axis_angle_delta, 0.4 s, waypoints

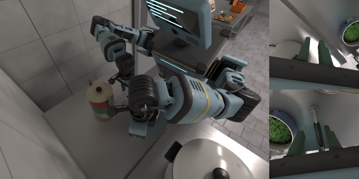R 421 -122 118, 0 1 -100, 2 -100 -1, 45. L 600 126 253, 1 0 -100, -86 -50 -1, 20. Base. Camera 762 252 713, -48 -45 -75, -68 74 0

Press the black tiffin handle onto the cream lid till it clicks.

right position: -0.5 0.0 -0.3
left position: 0.0 0.0 0.0
base: 0.0 0.0 0.0
